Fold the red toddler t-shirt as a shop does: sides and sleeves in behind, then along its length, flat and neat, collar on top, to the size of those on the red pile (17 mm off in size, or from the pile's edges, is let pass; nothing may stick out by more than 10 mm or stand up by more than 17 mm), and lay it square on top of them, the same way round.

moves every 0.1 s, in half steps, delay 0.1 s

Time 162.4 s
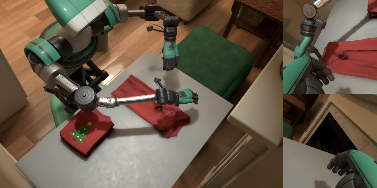C556 R567769427526596513590471534056t515508624i521580625m504580625r487582622l473583609e450735404 L541753471500600499495501600029t515475624i521431625m504431625r488431622l472429609e527746567

R461468474499520512500t500511500i500495500m500495500r500490500l500494500e470456467
R452468469500520514500t500510500i500495500m500495500l500495500
R446470466500518514500t500502500l500496500
R439476460500518514500t501512497i500490498m500493498
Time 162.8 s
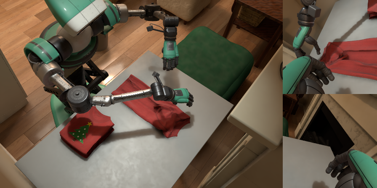C556 R557762421519598508596480519033t515522624i521570625m504570626r487570622l473573609e442727397 L541753472500600499495501600029t515475624i521431625m504431625r488431622l472429609e527746567

R435480457499518512500t500502500i500499500m500499500
R433484455499518512500t500508498i500496499m500498499e446474464
R433486455499516512500t501516496i499493498m500497499e446476468
R433490455499514512500t500498501i500502501m500502501e449482471
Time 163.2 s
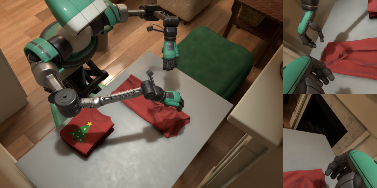C556 R543759411512599506599488507018t516532622i521564624m504566624r487570622l473571609e431722389 L541753471500600499495501600029t515475624i521431625m504431625r488431622l472429609e527746567

R433492455501514510500m500503501e443488472
R435494455501514510500t499489503
R439496460499512510500i500502500
R461498476
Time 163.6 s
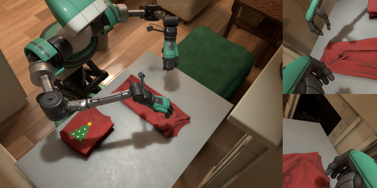C556 R531758403506600506600494498028t515525624i521568626m504569625r487570622l473571609e420720384 L541753471500600499495501600029t515475624i521431625m504431625r488431622l472429609e527746567

hold
R500500500
hold
Ri500501500
